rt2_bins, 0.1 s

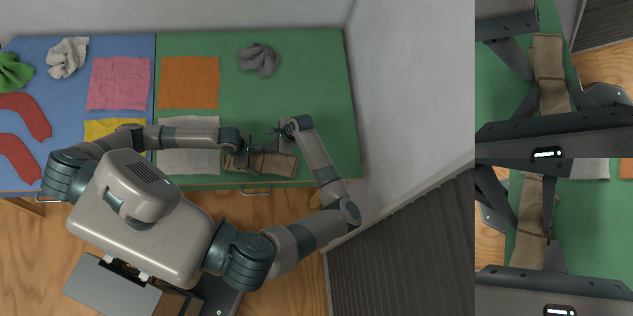R 558 -130 836, -12 32 -94, 94 35 0, 0. L 481 -112 842, 14 -38 -91, -93 -36 0, 70. Base. Camera -27 -256 2357, 31 14 -94, 43 -91 1

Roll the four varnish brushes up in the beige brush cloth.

0 129 128 128 128 128 128 251 128 128 128 128 128 128 117 128 128 128
